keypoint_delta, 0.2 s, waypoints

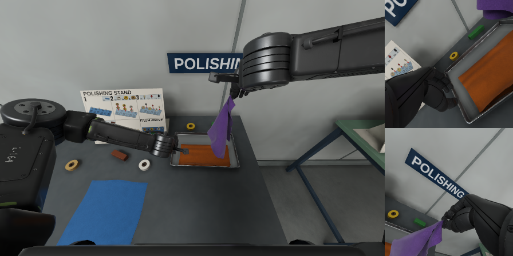R 131 231 351, 2 97 26, 24 -26 94, 0, tips 12 33 105, 19 43 106, 2 40 106, -11 38 102, -23 39 92. L -83 525 334, 1 100 0, -4 0 -100, 20, tips 13 -23 104, 18 -56 105, 4 -56 105, -11 -56 102, -23 -58 92. Base. Head 0 48. Camera 628, 0 74 67, 100 0 0

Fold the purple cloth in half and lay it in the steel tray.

R500500500t502516494i498491496m501496498r500500500l500500500 L500500500500500496500500505t500500500m500500500r500500500l501500500 B500500500
